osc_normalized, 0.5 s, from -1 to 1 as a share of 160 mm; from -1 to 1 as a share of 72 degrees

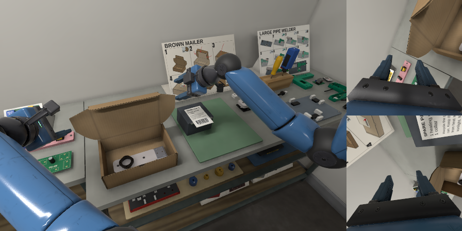R 638 -154 192, 75 16 -64, -62 52 -59, 59. L 725 249 204, 62 -54 -57, -67 0 -74, 60. Base. Camera 215 248 566, 56 -50 -66, -66 -75 1

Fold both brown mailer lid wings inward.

[0.000, 0.000, 0.000, 0.000, 0.000, 0.000, -0.27, 0.312, 0.016, -0.061, -0.052, 0.131, -0.034, -0.27, 0.000, 0.000, 0.000]
